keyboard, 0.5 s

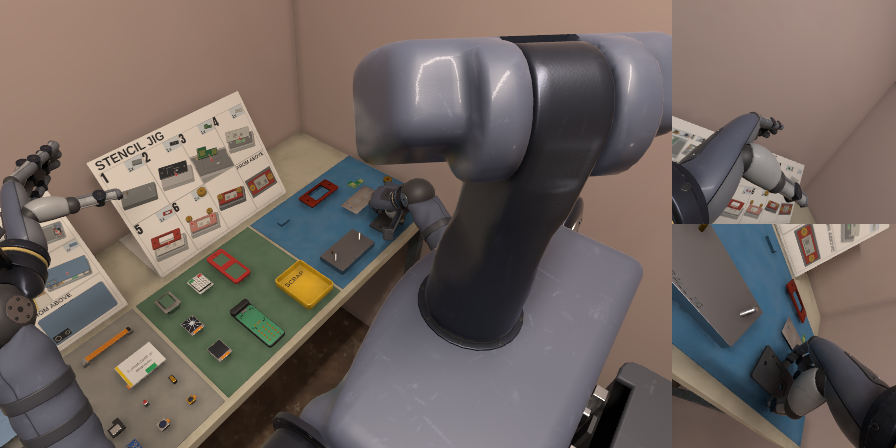R 139 807 850, 28 89 36, -79 0 61, 32, tips 15 13 124, 15 77 126, 6 44 69, -10 40 62, -21 40 56. L -355 383 492, 49 9 87, 82 29 -49, 96, tips 15 12 123, 21 -106 124, 4 -106 125, -13 -107 122, -28 -104 102. Base. Camera 824, 0 70 71, 100 0 0

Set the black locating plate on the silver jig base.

R> r6 x15 index 0 -1 -1 middle 0 0 -5 ring 0 1 -4 little -1 1 -2
